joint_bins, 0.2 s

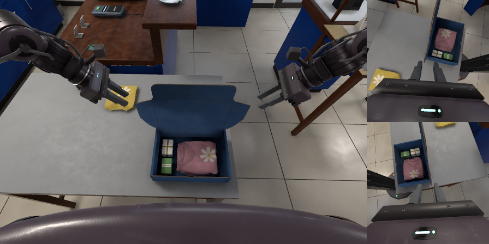R joints 120 72 -124 105 -57 33 -132, 478 -253 290, 8 56 -82, 99 -14 0, 30. L joints 111 65 -114 107 -54 28 -123, 487 191 291, 8 -56 -83, -99 -14 0, 29. Torso joints 839. Base. Head 0 57. Camera 125 -1 716, 54 0 -84, 0 -100 0

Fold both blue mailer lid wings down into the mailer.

122 118 127 115 131 140 115 71 124 115 126 113 130 142 108 67 127 128 128 128 128 128
